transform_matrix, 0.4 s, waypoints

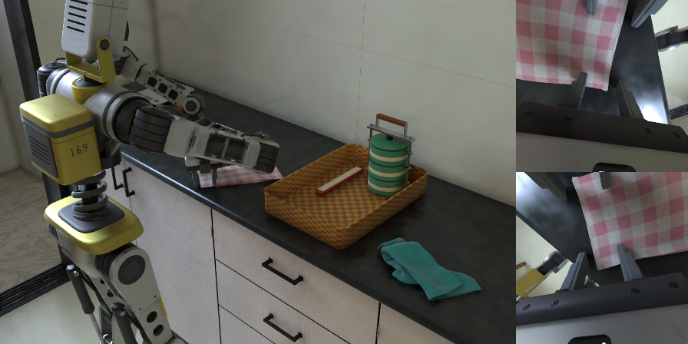R 373 19 16, 14 20 -97, 83 -55 0, 46. L 423 102 15, -13 -20 -97, -83 55 0, 46. Base. Camera -648 -1290 962, 60 63 -48, 71 -70 -2
right matrix: 0.533 0.835 0.137 0.373 0.810 -0.551 0.201 0.019 0.243 0.004 -0.970 0.016; gripper: 0.046
left matrix: -0.537 -0.833 -0.132 0.423 -0.808 0.553 -0.202 0.102 0.242 -0.002 -0.970 0.015; gripper: 0.046
base: 0.000 0.000 0.000

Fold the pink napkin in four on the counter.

right matrix: 0.534 0.835 0.135 0.372 0.811 -0.550 0.199 0.018 0.241 0.003 -0.971 0.012; gripper: 0.012
left matrix: -0.535 -0.833 -0.139 0.422 -0.810 0.553 -0.197 0.102 0.241 0.007 -0.970 0.013; gripper: 0.011
